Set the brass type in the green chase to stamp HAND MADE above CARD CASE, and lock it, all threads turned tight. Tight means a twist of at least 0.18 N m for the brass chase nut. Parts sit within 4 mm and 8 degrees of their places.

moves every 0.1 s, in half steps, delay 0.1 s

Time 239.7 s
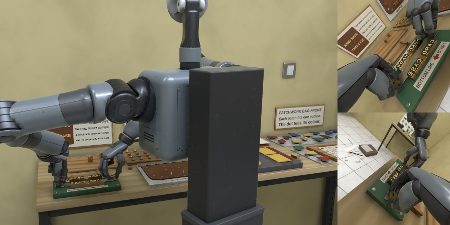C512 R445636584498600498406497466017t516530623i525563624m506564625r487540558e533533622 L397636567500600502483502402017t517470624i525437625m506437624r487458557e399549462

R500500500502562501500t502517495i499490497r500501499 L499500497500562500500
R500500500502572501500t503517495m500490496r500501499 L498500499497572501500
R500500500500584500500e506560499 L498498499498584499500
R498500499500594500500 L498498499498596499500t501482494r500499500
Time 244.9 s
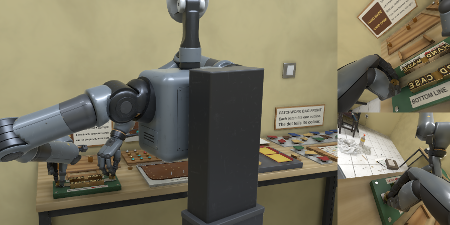C512 R443634586498600499435498424000t515533624i523545621m506554625r487540566e521525616 L398636567499600502534503406016t518470623i525439624m506436625r487460559e403559458

R511516490496572499500r500500497e449418443 L496498495498574499500
R510516488496572499500e346358326 L493500496500566500500t500484495m500512495r500499498
R509516489497564498500t503510497i500506503m500496498r500501498e365404333 L491498496501558498500
R508516488499556497500e432472403 L490498493501554498500t500481494r500499499
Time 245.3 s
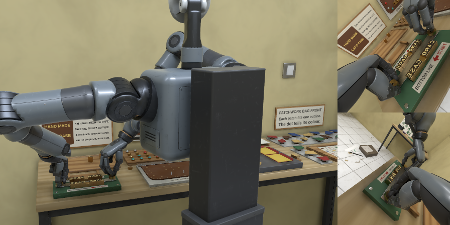C512 R444633586496600500407497463000t514536623i523546621m506555625r487541563e505506594 L398636567501600502485502401016t517471623i525440624m506436624r487458557e398545464

R508516488498552499500t504511497i500504502m500494498r500501498e462496444 L492498497499552502500
R501502506500500500500e500500500 L501500506500500500500t499485495i499509497m500513494r500499500e500500500
Rt504512496i500502501m500493497e514506523
Lt500483495i500506498m500511496
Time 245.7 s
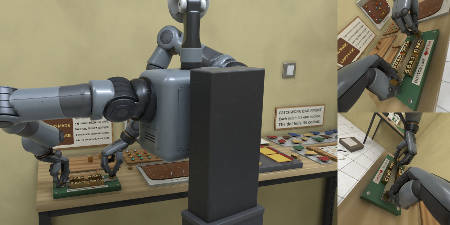C512 R444633587496600501404496473000t515540623i524549622m506551623r487542561e503505591 L399636567501600502475503403016t515471623i525441623m506436624r486457556e398544466

Rt503512496i500499500m500496498r500500498
Ri500498500 L499500502
Rt503514495i500498499m500496498 Li500504498
R502496497i500497499r500501499 Lt501491498i500502499m500505498
R502486497t504515494m500496498r500501499 Lt500499500i500499500m500499500
